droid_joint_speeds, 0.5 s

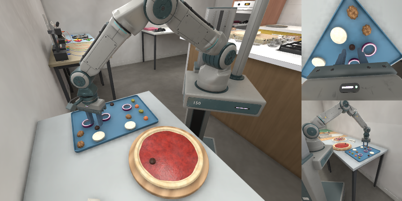R joints 48 54 -18 85 22 44 -71, 354 -512 843, 1 0 -100, -7 -100 0, 36. Torso joints 545. Base. Camera 771 -159 1285, -81 -19 -56, -22 98 -1

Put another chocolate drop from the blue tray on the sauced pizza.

[0.01, 0.06, 0.03, -0.04, -0.03, -0.03, -0.08, 0.68, 0.000, 0.000, 0.000, 0.000]
